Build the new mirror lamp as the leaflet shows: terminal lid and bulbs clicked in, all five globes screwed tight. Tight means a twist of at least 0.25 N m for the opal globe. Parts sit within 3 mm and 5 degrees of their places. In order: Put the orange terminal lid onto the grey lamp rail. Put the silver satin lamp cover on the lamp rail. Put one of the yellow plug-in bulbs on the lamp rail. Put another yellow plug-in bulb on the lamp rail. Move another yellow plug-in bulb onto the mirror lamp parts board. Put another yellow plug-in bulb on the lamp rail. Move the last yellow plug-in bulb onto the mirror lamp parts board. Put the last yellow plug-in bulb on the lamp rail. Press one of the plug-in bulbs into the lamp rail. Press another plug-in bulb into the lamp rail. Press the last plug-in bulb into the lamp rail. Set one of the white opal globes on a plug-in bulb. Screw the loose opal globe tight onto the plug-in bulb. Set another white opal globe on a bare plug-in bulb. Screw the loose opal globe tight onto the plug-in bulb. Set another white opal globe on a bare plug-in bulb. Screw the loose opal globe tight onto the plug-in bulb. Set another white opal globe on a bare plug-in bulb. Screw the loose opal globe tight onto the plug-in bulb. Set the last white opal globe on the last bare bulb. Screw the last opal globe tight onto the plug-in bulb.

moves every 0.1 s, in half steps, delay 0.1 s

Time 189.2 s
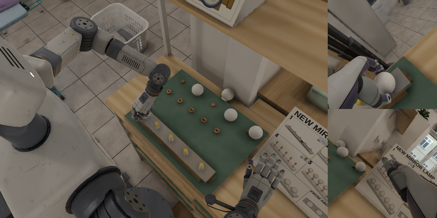C558 R551715312528588538552453572030t555604575i527643597m504653602r483645597l460623585e523632212 L452730395500600500583500556047t516484625i523422625m506423625r490457556l478458551e408647433

L499498501500502500500t498479496i500511498m500508498
L499498501500510500500t499468491i499517497m500514496r499500501l501500501e510490501
L499498501500522500500t499466491i499518497m500515496
L499498501500536500500t500465489i499519496m500516495
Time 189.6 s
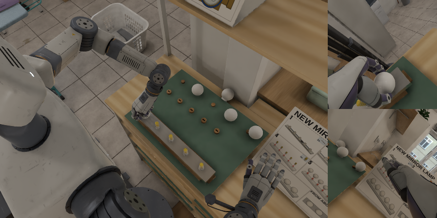C558 R551715312528588538552453572030t555604575i527643597m504653602r483645597l460623585e523632212 L452730395500600500584500554046t515484624i523422625m506424625r490457556l478458551e409646433

L499498501500544500500r500500499
L497498503500548500500
L497498503500546500500t497466490i499520496l500500499
L497498503501536501500
